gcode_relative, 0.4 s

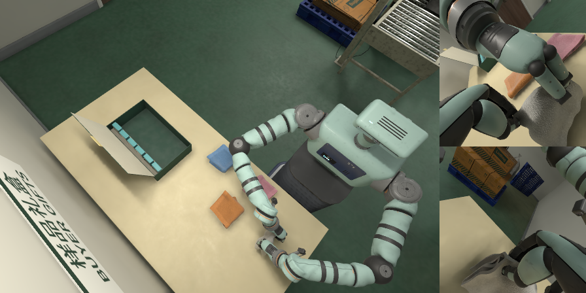R 469 6 133, 0 2 -100, -1 100 2, 5, tips 13 34 103, 17 50 105, 3 52 104. L 548 7 134, 0 3 -100, 0 100 3, 0, tips 10 -39 101, 15 -50 105, 4 -43 102. Base. Camera 766 -162 1257, -34 -23 -91, -69 72 7

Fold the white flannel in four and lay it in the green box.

T1 G91 G1 X1.1 Y33.4 Z38.8 A-1.1 B0.0 C-0.1 S0.0
T2 G91 G1 X1.6 Y33.5 Z39.3 A-1.5 B0.3 C0.0 S0.0
